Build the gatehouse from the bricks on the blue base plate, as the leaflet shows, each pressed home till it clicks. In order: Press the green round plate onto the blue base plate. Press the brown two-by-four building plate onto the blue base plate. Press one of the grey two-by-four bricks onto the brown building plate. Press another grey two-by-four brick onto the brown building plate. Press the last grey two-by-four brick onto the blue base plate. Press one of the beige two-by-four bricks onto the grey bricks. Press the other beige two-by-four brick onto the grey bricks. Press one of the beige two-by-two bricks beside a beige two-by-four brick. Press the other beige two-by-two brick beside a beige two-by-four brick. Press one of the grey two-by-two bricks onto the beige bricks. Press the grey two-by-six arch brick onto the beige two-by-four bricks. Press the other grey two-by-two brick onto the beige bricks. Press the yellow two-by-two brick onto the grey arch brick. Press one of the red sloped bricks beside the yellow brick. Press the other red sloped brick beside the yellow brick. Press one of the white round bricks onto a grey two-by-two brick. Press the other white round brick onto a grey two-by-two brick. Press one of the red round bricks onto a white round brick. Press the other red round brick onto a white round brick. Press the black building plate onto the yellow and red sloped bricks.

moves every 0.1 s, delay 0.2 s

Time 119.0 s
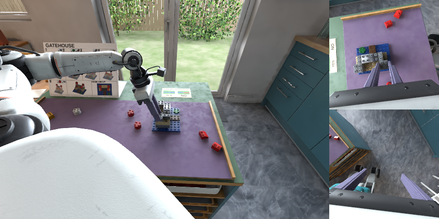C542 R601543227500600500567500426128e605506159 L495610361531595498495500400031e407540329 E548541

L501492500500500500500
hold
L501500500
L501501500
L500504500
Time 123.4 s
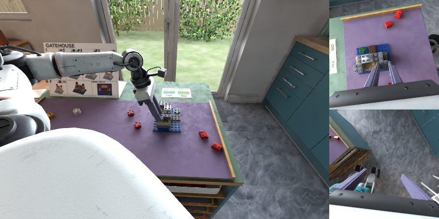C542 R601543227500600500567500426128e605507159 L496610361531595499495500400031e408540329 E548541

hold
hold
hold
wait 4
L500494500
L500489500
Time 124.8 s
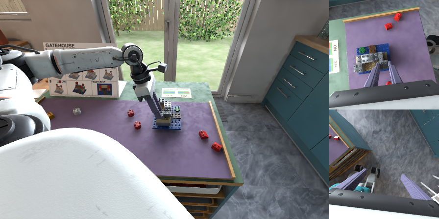C542 R601543227500600500567500426128e605506159 L496606361531595498495500400031e408540329 E548541

L500506500
L500505500
L500503500
L500503500
L500503500
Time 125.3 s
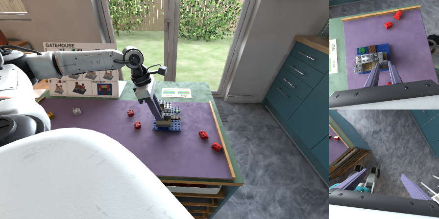C542 R601543227500600500567500426128e605506159 L496608361530595498495499400031e408540329 E548541

L500503500
L500502500
L500503500
hold
L500503500
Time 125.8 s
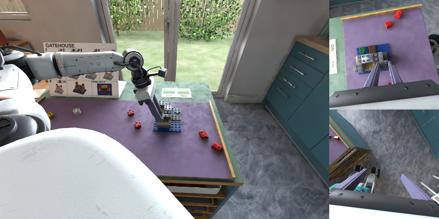C542 R601543227500600500567500426128e605506159 L496610361531595499495500400031e408540329 E548541

L500502500
L500498500
L499493500
L500493500
hold
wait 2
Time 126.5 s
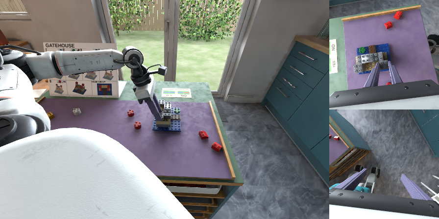C542 R601543227500600500567500426128e605506159 L496608361530595498495500400031e408540329 E548541

L500501500
L500503500
L500504500501500501500
L500503500501500502500
L500503500500500503500
L500504500500500504500
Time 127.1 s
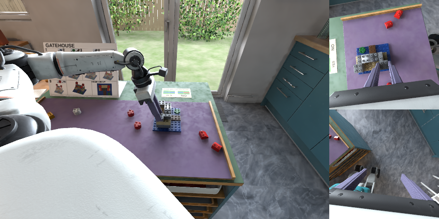C542 R601543227500600500567500426128e605506159 L496610361530596499495500400031e408540330 E548541

L500505500
L500507500
L500508500
L500509500
L500511500
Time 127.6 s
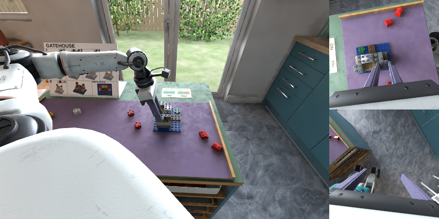C542 R601543227500600500567500426128e606507159 L496610362526596499495501400031e410540331 E548541

L500512500
hold
L500511500
L500507500
L500502500
hold
L500501500
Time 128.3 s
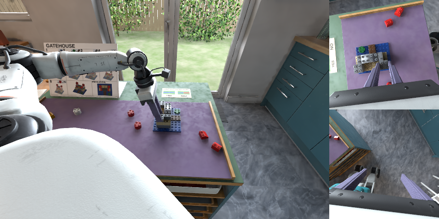C542 R601543227500600500567500426128e606507159 L496610362526596499495501400031e410540331 E548541

hold
hold
L500502500499500500515
L500502500499500500511
hold
hold
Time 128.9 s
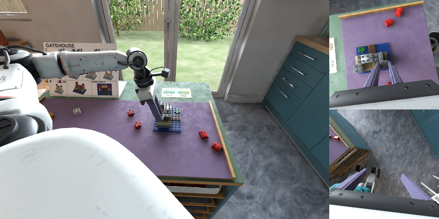C542 R601543227500600500567500426128e605506159 L496610361526596499495500400031e410540331 E548541

hold
hold
hold
hold
L500492500
L499478500
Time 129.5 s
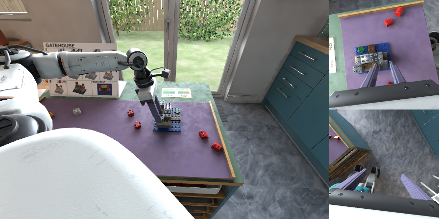C542 R601543227500600500567500426128e605506159 L496611361526597498495500400042e410540331 E548541

L486473501501502501500
L463478503500504502500
L446487505500505503500
L440496506500506503500
L439502506500507503500e475501472
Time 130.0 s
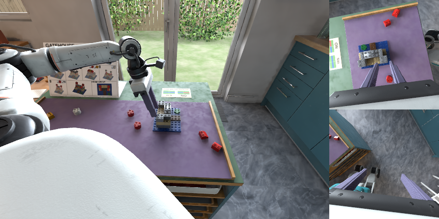C542 R601543227500600500567500426128e605506159 L488601362525597498492500400042e405539327 E548541

L439505506500508504500e478503474
L439506506501509504500e483501476
L438506506501509505500e485499477
L438506506501509505500e487499478
L439506507501510505500e490499482
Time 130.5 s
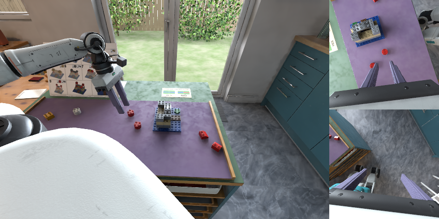C542 R601542227500600500567500426128e605506159 L455601365519598496478501402042e392539311 E548541

L439505507501510505500e492499484
L438505507502509505500e493500486
L438505507502509505500
L439505507502510504500
L439505507502509504500
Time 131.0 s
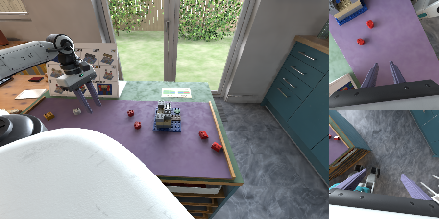C542 R601543227500600500567500426128e605506159 L420604369510599496461500408042e386539301 E548541

L439505507502508504500
L439506507502508504500e500501501
L439506507502507504500e501505504
L441509508502506503500
L444513507502505503500
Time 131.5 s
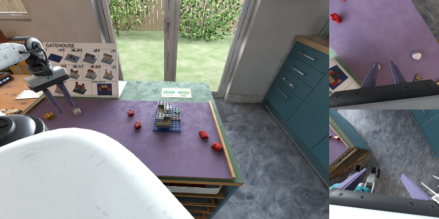C542 R601543227500600500567500426128e605506159 L386607372504600498446500416042e385538298 E548541

L457516506
L474518505
L488514504
hold
L500501501
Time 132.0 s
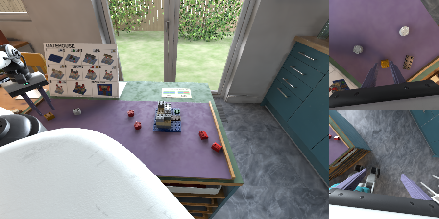C542 R601543227500600500567500426128e606507159 L360615374501600499441500419042e389541306 E548541

hold
hold
hold
L500506500
L500512500500499500500
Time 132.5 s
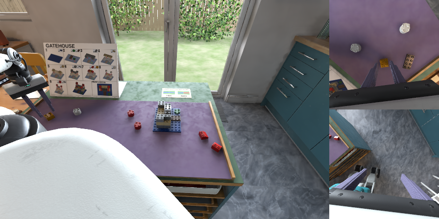C542 R601543227500600500567500426128e605507159 L359617375500600500441500419042e389541307 E548541

L500512500
L501509500
L500505500
hold
hold
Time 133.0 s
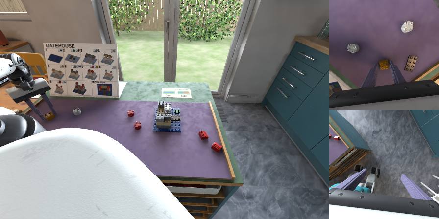C542 R601543227500600500567500426128e605507159 L359621375500600500441500419042e390543307 E548541

hold
L500500500500500500460
hold
hold
hold
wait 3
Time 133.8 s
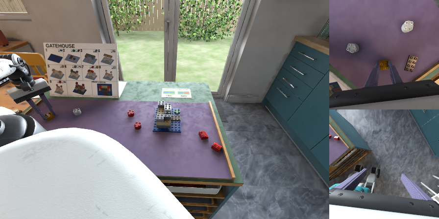C542 R601543227500600500567500426128e605507159 L359622375500600500441500419031e390543307 E548541

hold
L504486500
L511472500500499500500e494492491
L529471499500497500500e492493484
L549477499500495500500
L560484499500494499500
L563490498499493499500
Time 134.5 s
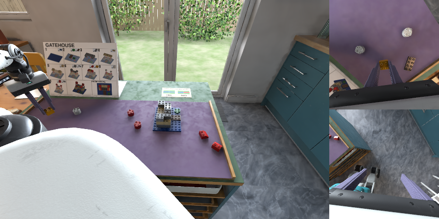C542 R601542227500600500567500426128e605506159 L366612375500600500443500418030e387540303 E548541

L564493498499492499500e500501500
L565494498500492498500
L565494499500492498500
L564494499499491499500
L564494499499491499500
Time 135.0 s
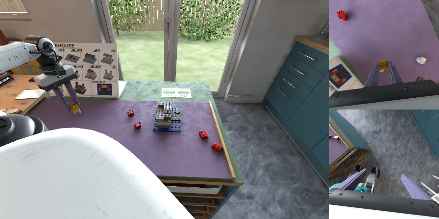C542 R601543227500600500567500426128e605506159 L399606374499600501455500411030e386538300 E548541

L563493498500491499500e512504523
L563493498500491499500
L563493499500491499500
L563494499500491499500
L563494499500491499500
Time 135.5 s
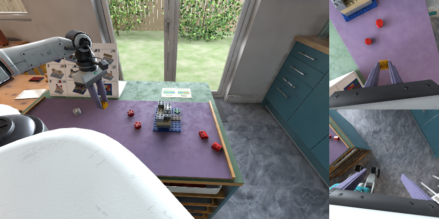C542 R601543227500600500567500426128e605506159 L435602374500600501471501404030e392538312 E548541

L562493498500492500500
L562493499500492500500
L562494499500493499500
L562494499500494499500
L562495499501495499500
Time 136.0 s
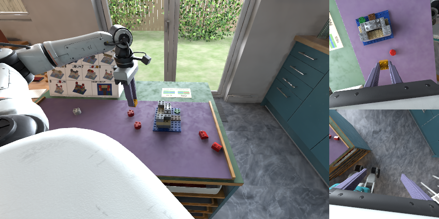C542 R601543227500600500567500426128e605506159 L469599373500600500487500401030e408539330 E548541

Re500500500 L559498499501496499500e545498522
L545505499
L529511499500499500500
L513512499
L503509501
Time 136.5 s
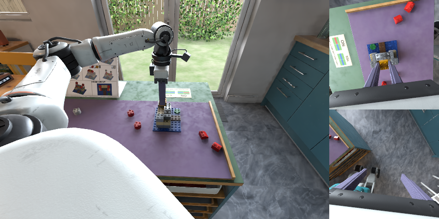C542 R601543227500600500567500426128e605506159 L501598373500600501495501400030e432539343 E548541

L500505501
L499503500
hold
hold
hold
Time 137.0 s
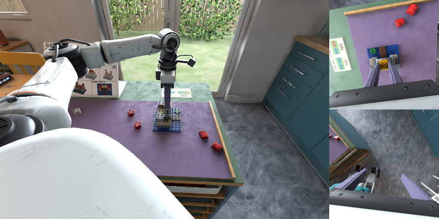C542 R601543227500600500567500426128e605506159 L504602373500600500496500400030e435541344 E548541

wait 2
L502501501
L503503502
L502505501
L500505500
L499506500
L499507500
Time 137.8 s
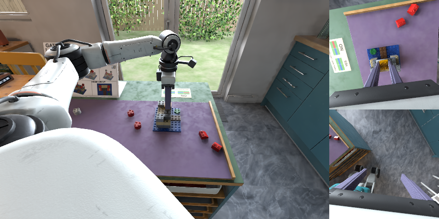C542 R601543227500600500567500426128e605506159 L505603373500600500496500400030e436541344 E548541

L500507500
L500510500
L500513500
L500515500
hold
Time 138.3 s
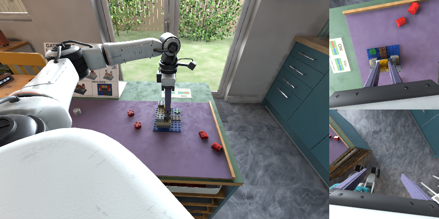C542 R601543227500600500567500426128e606507159 L505605373500600501496501400030e436542345 E548541

hold
L499510500
L499506500
L500505500
hold
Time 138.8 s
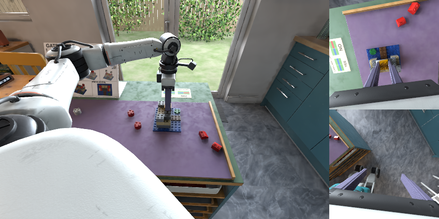C542 R601543227500600500567500426128e606507159 L505605374500600501496501400031e436542345 E548541

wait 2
L500500500
L500496500
L500495500
L500498500
L500501500
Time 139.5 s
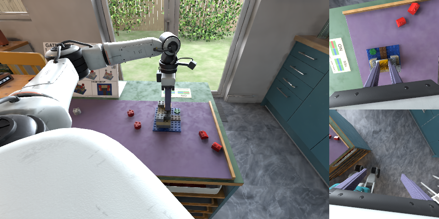C542 R601543227500600500567500426128e605506159 L505604373500600500496500400031e435541344 E548541

L500503500
L500504500
L500506500
L500506500
L500507500
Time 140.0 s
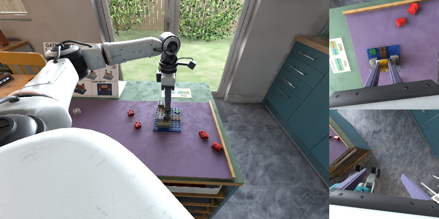C542 R601543227500600500567500426128e605506159 L505604373500600500496500400031e435541344 E548541

L500509500
L500510500
L500512500
L499513500
L499514500
L500515500
hold
L500514500
L499510500
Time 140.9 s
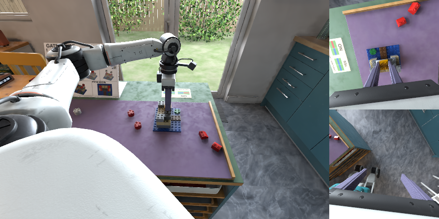C542 R601543227500600500567500426128e606507160 L505605374500600501496501400031e436542345 E548541

L499506500
L499505500
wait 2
L500500500
L500496500
L500495500
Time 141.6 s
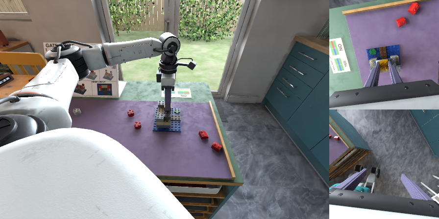C542 R601543227500600500567500426128e605506159 L505604373500600501496501400031e435542344 E548541

L500498500
L500501500
L500503500
L500505500
L500506500
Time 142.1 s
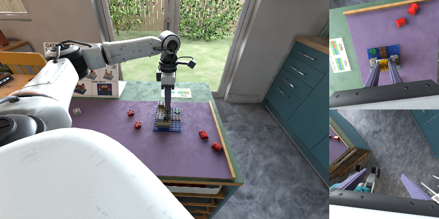C542 R601543227500600500567500426128e605506159 L505603373500600500496500400031e435541344 E548541

L500506500
L500506500
L500507500499500500500
L500509500
L500508500
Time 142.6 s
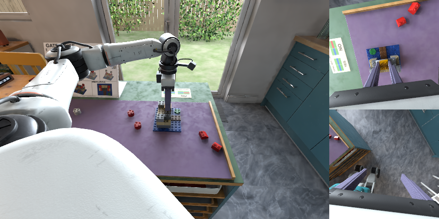C542 R601543227500600500567500426128e605506159 L505605373500600501496501400031e435542344 E548541

L500509500
L500510500
L500511500
hold
L500510500
L500506500
L500502500
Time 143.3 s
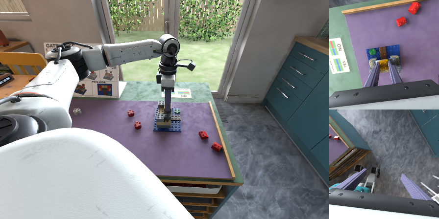C542 R601543227500600500567500426128e606507159 L505606373501600500496500400031e436542345 E548541

L500501500
hold
hold
L500500500500500500514
L500500500500500500511
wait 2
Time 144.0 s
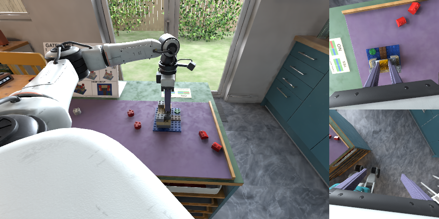C542 R601543227500600500567500426128e605506159 L505605373501600500496500400031e435542344 E548541

hold
hold
L500494500
L501482500
L511479492500498500500
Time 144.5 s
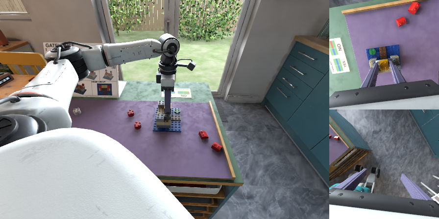C542 R601543227500600500567500426128e605506159 L505606373501600500496500400042e435542344 E548541

L529486480500494500500e521494506
L542496472500491501500e531497507
L546507470500490501500e536502506
L546515469500489500500e537506504
L545518470500489500500e538507502
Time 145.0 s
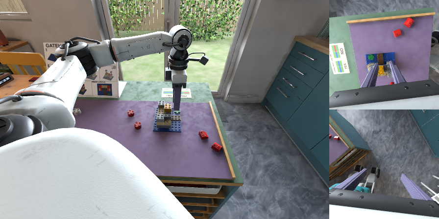C542 R601543227500600500567500426128e605507159 L516598366500600500504500400042e444540346 E548541

L542522472500491500500e539507500
L537527475500494500500
L527527482500496499500
L515523490
L505515496
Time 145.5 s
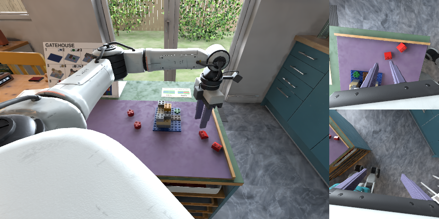C542 R601542227500600500567500426128e605506159 L539609350499600500522501402042e465543347 E548541

L501506499
hold
L500500500
hold
hold
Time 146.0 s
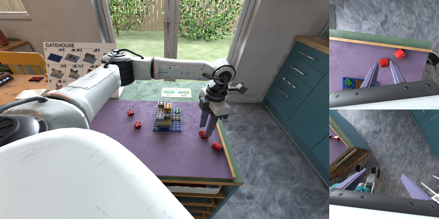C542 R601542227500600500567500426128e605506159 L544616347500600500523500403042e469546346 E548541

L500506500
L500511500
L499512500
L500509500
L500506500
L500502500
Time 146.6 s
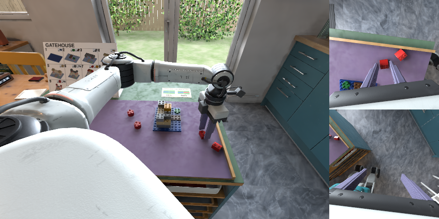C542 R601542227500600500567500426128e605506159 L543620347500600500523500403042e468548346 E548541

hold
hold
L500500500500501500460
hold
hold
hold
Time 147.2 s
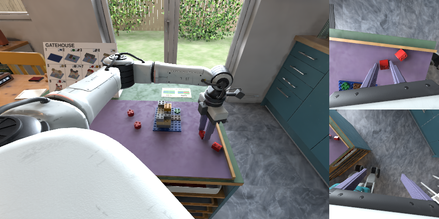C542 R601542227500600500567500426128e605506159 L543621347500600500522500402042e468549346 E548541

hold
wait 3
L500485500500499500500
L498470502500496500500
L488461511500483500500
L477458521499468500500
